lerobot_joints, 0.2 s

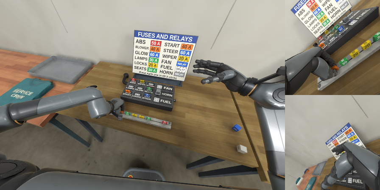R joints -6 39 19 120 -77 55 -139, 470 -195 339, 8 99 -10, 100 -8 -5, 96, tips 17 -13 122, 29 106 123, 6 107 125, -18 107 121. L joints 29 77 -48 128 -142 55 -123, 451 165 35, 5 -1 -100, -98 21 -5, 6, tips 17 -34 124, 24 -56 125, 6 -57 125, -13 -40 66. Torso joints 691. Base. Camera 127 6 582, 65 5 -76, 8 -100 0
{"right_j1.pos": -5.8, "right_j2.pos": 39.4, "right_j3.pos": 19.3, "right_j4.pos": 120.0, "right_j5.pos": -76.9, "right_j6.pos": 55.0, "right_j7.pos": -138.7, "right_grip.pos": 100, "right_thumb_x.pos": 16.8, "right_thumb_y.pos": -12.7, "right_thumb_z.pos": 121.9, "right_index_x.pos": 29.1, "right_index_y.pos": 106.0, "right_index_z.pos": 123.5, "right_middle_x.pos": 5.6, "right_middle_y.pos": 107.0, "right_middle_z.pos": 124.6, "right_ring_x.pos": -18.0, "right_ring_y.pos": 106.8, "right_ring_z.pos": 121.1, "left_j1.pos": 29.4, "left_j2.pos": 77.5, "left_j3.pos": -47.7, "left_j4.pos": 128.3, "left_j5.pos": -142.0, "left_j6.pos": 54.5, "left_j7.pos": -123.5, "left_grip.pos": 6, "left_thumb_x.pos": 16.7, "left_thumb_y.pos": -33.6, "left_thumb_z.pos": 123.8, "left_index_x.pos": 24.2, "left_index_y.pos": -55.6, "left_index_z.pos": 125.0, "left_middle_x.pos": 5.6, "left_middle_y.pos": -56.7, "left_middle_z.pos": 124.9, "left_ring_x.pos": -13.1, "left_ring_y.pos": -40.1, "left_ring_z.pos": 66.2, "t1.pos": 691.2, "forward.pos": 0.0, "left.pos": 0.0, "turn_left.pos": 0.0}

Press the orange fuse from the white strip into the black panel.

{"right_j1.pos": -5.8, "right_j2.pos": 39.4, "right_j3.pos": 19.3, "right_j4.pos": 120.0, "right_j5.pos": -76.9, "right_j6.pos": 55.0, "right_j7.pos": -138.7, "right_grip.pos": 100, "right_thumb_x.pos": 16.8, "right_thumb_y.pos": -12.7, "right_thumb_z.pos": 121.9, "right_index_x.pos": 29.1, "right_index_y.pos": 105.9, "right_index_z.pos": 123.5, "right_middle_x.pos": 5.6, "right_middle_y.pos": 107.0, "right_middle_z.pos": 124.6, "right_ring_x.pos": -18.0, "right_ring_y.pos": 106.8, "right_ring_z.pos": 121.1, "left_j1.pos": 29.3, "left_j2.pos": 77.5, "left_j3.pos": -47.8, "left_j4.pos": 128.3, "left_j5.pos": -142.1, "left_j6.pos": 54.5, "left_j7.pos": -123.4, "left_grip.pos": 0, "left_thumb_x.pos": 18.7, "left_thumb_y.pos": -51.7, "left_thumb_z.pos": 117.3, "left_index_x.pos": 23.8, "left_index_y.pos": -47.2, "left_index_z.pos": 121.5, "left_middle_x.pos": 5.6, "left_middle_y.pos": -51.2, "left_middle_z.pos": 121.4, "left_ring_x.pos": -13.3, "left_ring_y.pos": -40.5, "left_ring_z.pos": 65.7, "t1.pos": 691.1, "forward.pos": 0.0, "left.pos": 0.0, "turn_left.pos": 0.0}
